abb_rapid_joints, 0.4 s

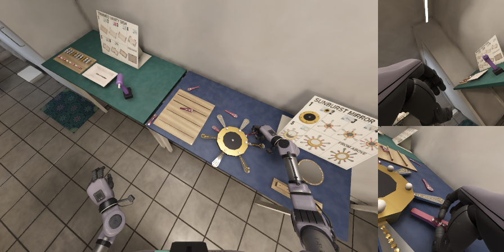R joints 2 36 80 79 -38 -44, 522 -432 2, 30 24 -92, 90 25 36, 6, tips 16 31 108, 22 59 109, 5 45 63, -12 43 56, -28 40 51. L joints -55 24 117 -96 -52 125, 261 400 144, 63 44 -64, -53 -37 -77, 34, tips 15 -22 125, 23 -72 125, 5 -72 125, -11 -40 66, -27 -38 59. Torso joints 634. Base. Head 0 66. Camera 220 0 786, 41 0 -91, 0 -100 0
T_ROB_R: MoveAbsJ [2.4,35.7,79.9,79.2,-37.6,-43.6], vmax, fine, tool0;
T_ROB_R: g_MoveTo 6.1;
T_ROB_R: Set_thumb [16.0,31.2,108.1];
T_ROB_R: Set_index [22.0,59.3,109.5];
T_ROB_R: Set_middle [5.0,45.2,62.8];
T_ROB_R: Set_ring [-11.8,42.9,56.0];
T_ROB_R: Set_little [-27.8,40.4,51.2];
T_ROB_L: MoveAbsJ [-54.8,23.8,117.3,-95.6,-52.0,125.0], vmax, fine, tool0;
T_ROB_L: g_MoveTo 34.5;
T_ROB_L: Set_thumb [15.0,-22.2,124.6];
T_ROB_L: Set_index [22.7,-71.8,125.5];
T_ROB_L: Set_middle [5.0,-71.5,125.2];
T_ROB_L: Set_ring [-11.3,-39.7,65.8];
T_ROB_L: Set_little [-27.1,-37.7,59.0];
Set_torso [634.3];
Set_base [0.0,0.0,0.0];
Set_head [0.1,65.9];

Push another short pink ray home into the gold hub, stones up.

T_ROB_R: MoveAbsJ [2.7,36.0,79.4,79.8,-37.8,-44.0], vmax, fine, tool0;
T_ROB_R: g_MoveTo 0.0;
T_ROB_R: Set_thumb [18.6,46.2,102.6];
T_ROB_R: Set_index [21.0,41.6,96.0];
T_ROB_R: Set_middle [5.0,45.2,62.7];
T_ROB_R: Set_ring [-11.7,42.9,55.9];
T_ROB_R: Set_little [-27.6,40.4,51.1];
T_ROB_L: Set_thumb [15.1,-21.7,124.7];
T_ROB_L: Set_index [23.1,-71.8,125.5];
T_ROB_L: Set_ring [-11.4,-39.7,65.8];
T_ROB_L: Set_little [-27.4,-38.0,58.4];
Set_base [0.1,0.2,0.0];
